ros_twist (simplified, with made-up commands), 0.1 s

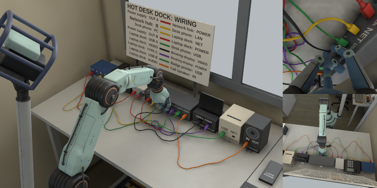R 622 40 45, 27 0 -96, 96 0 27, 21, tips 0 28 102, 14 2 149, -10 -7 146. Base. Camera -504 -883 1179, 59 56 -58, 65 -76 -7

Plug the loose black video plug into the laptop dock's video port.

twist: {linear: {x: 0.000, y: 0.000, z: 0.000}, angular: {x: 0.00, y: 0.00, z: 0.00}}
gripper: {position: 0.006}
thumb: {thumb_x: 0.000, thumb_y: 0.000, thumb_z: 0.000}
index: {index_x: 0.000, index_y: 0.000, index_z: 0.000}
middle: {middle_x: 0.000, middle_y: 0.000, middle_z: 0.000}
cmd_vel: {linear: {x: 0.000, y: 0.000}, angular: {z: 0.00}}
